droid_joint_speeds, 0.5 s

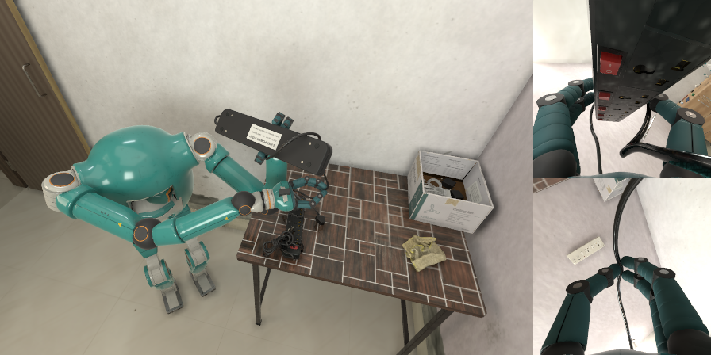R joints 114 -8 -43 52 45 -17 -55, 535 443 350, 33 94 4, -87 29 39, 0, tips 0 -10 146, 12 7 147, -12 7 148. L joints 79 38 35 122 66 -59 28, 518 273 584, 66 -51 55, 10 -67 -74, 63, tips 0 38 145, 12 -40 146, -12 -44 146. Torso joints 355. Camera 977 -9 972, -63 37 -68, 51 86 0

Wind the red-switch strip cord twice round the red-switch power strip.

[-0.33, -0.18, 0.18, 0.00, -0.95, 0.07, -0.05, 1.00, 0.000, 0.000, 0.000, 0.000, 0.000, 0.000, 0.000, 0.000, 0.000, 0.00, 0.17, 0.12, 0.05, -0.02, -0.23, 0.32, 0.61, 0.000, 0.000, 0.000, 0.000, 0.000, 0.000, 0.000, 0.000, 0.000, 0.000]
